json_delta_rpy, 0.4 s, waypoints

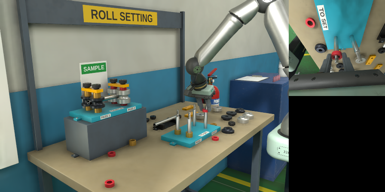R 99 -380 968, -43 1 -90, 1 -100 -1, 29. Base. Camera 1135 193 1272, -72 -66 -20, -67 74 -3

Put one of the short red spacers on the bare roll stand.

{"arm": {"position": {"x": 0.9, "y": -0.3, "z": -48.5}, "rotation": {"roll": 0.0, "pitch": -0.1, "yaw": 0.0}, "grip": 0.01}, "base": {"forward": -0.1, "left": 0.0, "turn_left": 0.0}}
